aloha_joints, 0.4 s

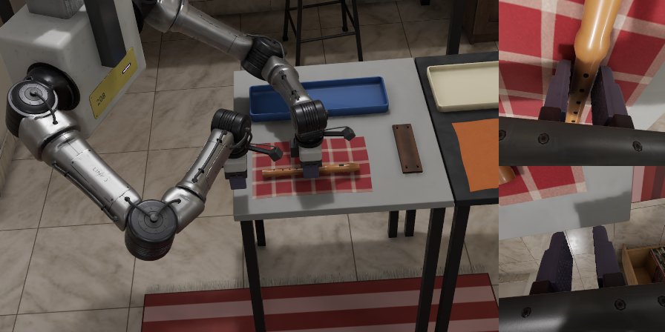R joints 66 23 -84 113 68 -95 64, 406 -28 64, 0 0 -100, 41 -91 0, 24. L joints 51 21 -59 88 53 -101 76, 545 102 20, 0 0 -100, 40 -92 0, 24. Torso joints 284. Base. Camera 1024 -1150 1359, -33 63 -70, 92 39 -8
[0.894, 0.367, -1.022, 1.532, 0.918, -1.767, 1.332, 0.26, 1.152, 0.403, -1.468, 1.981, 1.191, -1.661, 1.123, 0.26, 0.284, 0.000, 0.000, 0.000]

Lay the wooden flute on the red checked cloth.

[0.893, 0.366, -1.022, 1.530, 0.919, -1.766, 1.331, 0.39, 1.152, 0.403, -1.468, 1.981, 1.192, -1.661, 1.123, 0.26, 0.283, 0.000, 0.000, 0.000]
